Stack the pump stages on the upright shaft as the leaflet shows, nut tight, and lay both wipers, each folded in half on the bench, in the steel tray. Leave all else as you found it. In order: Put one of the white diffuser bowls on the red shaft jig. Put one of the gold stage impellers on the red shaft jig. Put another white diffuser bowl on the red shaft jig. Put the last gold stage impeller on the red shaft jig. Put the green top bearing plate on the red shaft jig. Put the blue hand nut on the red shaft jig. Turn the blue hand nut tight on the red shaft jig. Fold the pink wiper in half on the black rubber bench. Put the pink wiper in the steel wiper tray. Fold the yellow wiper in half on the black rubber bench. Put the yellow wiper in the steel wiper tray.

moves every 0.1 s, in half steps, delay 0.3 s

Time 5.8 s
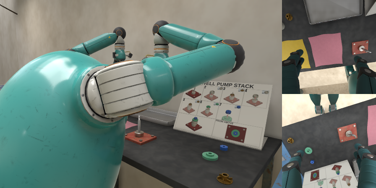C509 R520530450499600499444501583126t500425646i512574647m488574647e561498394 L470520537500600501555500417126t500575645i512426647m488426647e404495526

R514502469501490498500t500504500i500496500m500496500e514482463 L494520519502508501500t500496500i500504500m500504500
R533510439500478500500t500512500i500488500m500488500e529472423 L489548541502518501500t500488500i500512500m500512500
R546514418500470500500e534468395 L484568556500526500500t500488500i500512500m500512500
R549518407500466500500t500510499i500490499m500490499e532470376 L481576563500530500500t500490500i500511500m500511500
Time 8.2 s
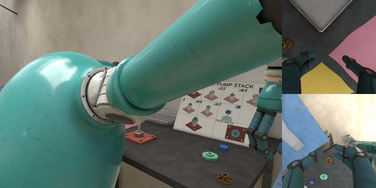C509 R573548352500600500404500472024t500479643i512520645m488520645e531485290 L460565575500600500499500400068t500543646i512458647m488458647e402505528

hold
hold
B500501500
B500504500
B501509499
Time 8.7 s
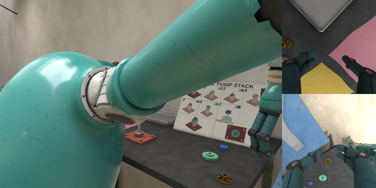C509 R573548352500600500404500472039t500471645i512527646m488527646e532485290 L460565575500600500499500400068t500543646i512458647m488458647e402505528

B501514498
B501518498
B501522498
L498500499 B501526497
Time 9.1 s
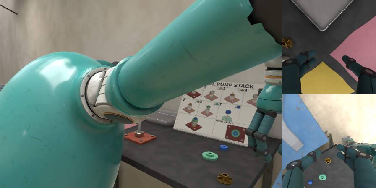C509 R571548354500600500404500472039t500471645i512527646m488527646e530485293 L459565577500600500499500400068t500543646i512458647m488458647e401505531

B502530497
B502532497
B502534497
B502536496
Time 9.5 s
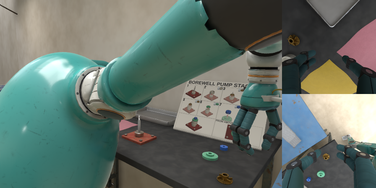C509 R564548364500600500404500473039t500471645i512527646m488527646e523485301 L454565588500600500498500400068t500543646i512458647m488458647e396505541

B502537496
B502538496
B502538496
B502537496
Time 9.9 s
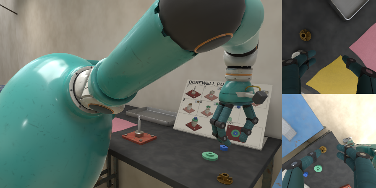C509 R556548376500600500403500474039t500471645i512527646m488527646e514485314 L448565602500600500497500400068t500543646i512458647m488458647e390504554

R501500498 B502535496
B502534497
B502532497
B502528497
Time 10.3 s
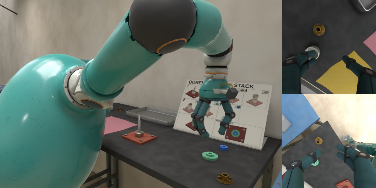C509 R548548389500600500403500475039t500471645i512527646m488527646e505485327 L443565615500600500496500400068t500543646i512458647m488458647e384505569

B501525497
B501521498
B501517498
B501513499
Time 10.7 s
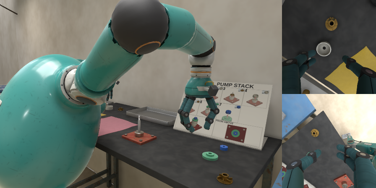C509 R542548398500600500403500476039t500471645i512527646m488527646e498485337 L438565626500600500495500400068t500543646i512458647m488458647e379505580

B500508499
hold
hold
hold
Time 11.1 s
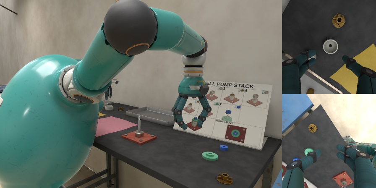C509 R539548402500600500403500476039t500471645i512527646m488527646e495485342 L437565630500600500494500400068t500543646i512458647m488458647e376505586

hold
hold
hold
hold
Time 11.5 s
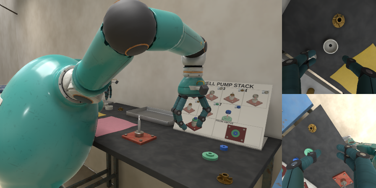C509 R539548402500600500403500476039t500471645i512527646m488527646e495485342 L437565629500600500494500400068t500543646i512458647m488458647e376505585

hold
L504522495
L509544492
L509550490
L509540492
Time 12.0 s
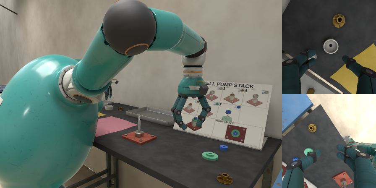C509 R539548402500600500403500476039t500471645i512527646m488527646e495485342 L437566629500600500494500400068t500543646i512458647m488458647e376505586

L504522495
L501508498
hold
hold
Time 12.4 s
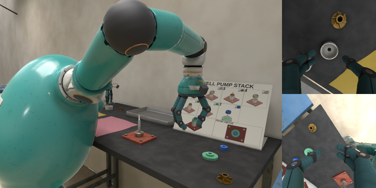C509 R539548402500600500403500476039t500471645i512527646m488527646e495485342 L439575628500600500494500400068t500543646i512458647m488458647e377508586

L500516500
L501532498
L501538498
L500532500
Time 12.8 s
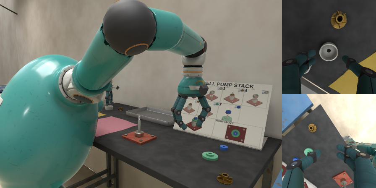C509 R539548402500600500403500476039t500471645i512527646m488527646e495485342 L439576628500600500494500400068t500543646i512458647m488458647e377508586

L498526499
L500518500
L500508500
L500502500
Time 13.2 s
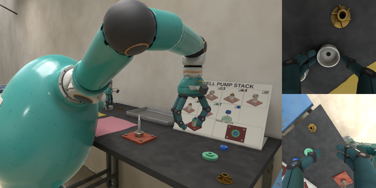C509 R539548402500600500403500476039t500471645i512527646m488527646e495485342 L439583628500600500495500400068t500543646i512458647m488458647e378511587

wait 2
Lt500492500i500508500m500508500
Lt500488500i500512500m500512500
Lt500488500i500512500m500512500
Lt500497499i500503499m500503499
